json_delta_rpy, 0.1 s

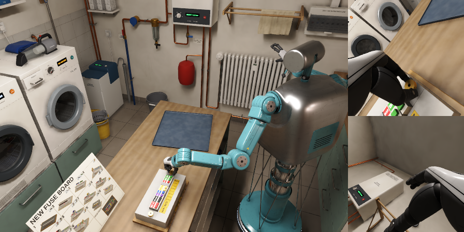R 529 -257 1294, 97 -11 -22, 25 32 91, 96, tips 15 -12 123, 21 106 124, 4 106 125. L 139 727 935, 0 1 -100, -90 -43 0, 8, tips 17 -29 124, 15 -61 125, 7 -45 63. Base. Camera -770 1082 2014, 75 -32 -58, -41 -91 -3

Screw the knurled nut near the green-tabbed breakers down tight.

{"left": {"position": {"x": 0.4, "y": 0.0, "z": 0.0}, "rotation": {"roll": 0.0, "pitch": -0.3, "yaw": -3.5}, "grip": 0.00}}
